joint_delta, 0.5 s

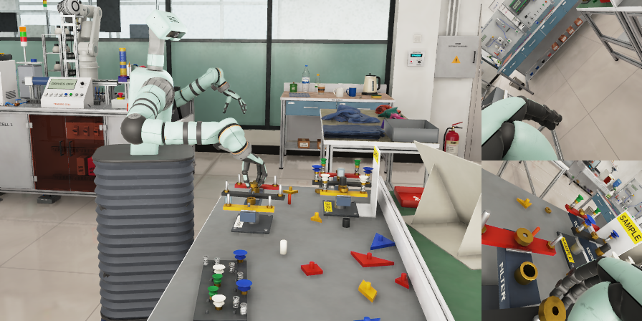R joints -25 72 29 98 118 -70 -20, 341 -546 939, 1 1 -100, 91 41 2, 23, tips 13 20 104, 20 56 105, 5 55 105. L joints 5 64 24 122 102 -105 45, 400 411 1039, 0 0 -100, -98 17 0, 81, tips 13 10 103, 18 -89 104, 3 -90 105. Torso joints 273. Base. Camera 79 -2085 1382, 14 96 -23, 99 -14 1

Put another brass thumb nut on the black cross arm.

R507505488495497500502485t501516496i499493498m500494497 B500500500
